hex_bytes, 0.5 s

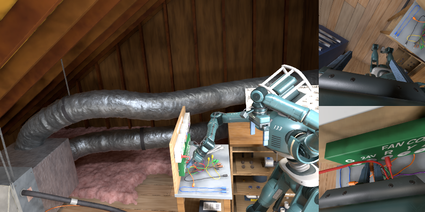R 86 951 1529, -65 75 13, 20 0 98, 12. L 400 590 1133, 0 100 0, -14 0 99, 110. Base. Camera 1038, -4 32 95, 99 11 0

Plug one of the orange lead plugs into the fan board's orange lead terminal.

874804869800800800FF5800800800800800800000800800800
